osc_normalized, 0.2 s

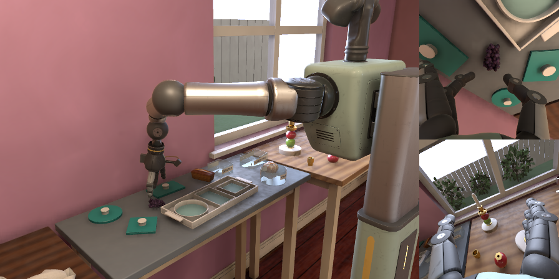R 316 -520 275, 100 -3 -7, -5 -95 -30, 126, tips 0 -75 145, 23 74 147, 0 74 147, -23 74 147. L 559 433 71, 10 10 -99, -73 69 0, 52, tips 0 36 145, 23 -99 132, 0 -34 147, -23 -99 132. Base. Camera -482 1011 631, 74 -61 -30, -64 -77 -1

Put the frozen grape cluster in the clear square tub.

[0.000, 0.000, 0.000, 0.000, 0.000, 0.000, -1.00, 0.000, 0.000, 0.000, 0.000, 0.000, 0.000, 0.000, 0.000, 0.000, 0.000, 0.000, 0.000, -0.045, -0.027, -0.062, 0.004, -0.006, 0.008, 0.17, 0.000, 0.000, 0.000, 0.000, 0.000, 0.000, 0.000, 0.000, 0.000, 0.000, 0.000, 0.000, 0.000, 0.000, 0.000]
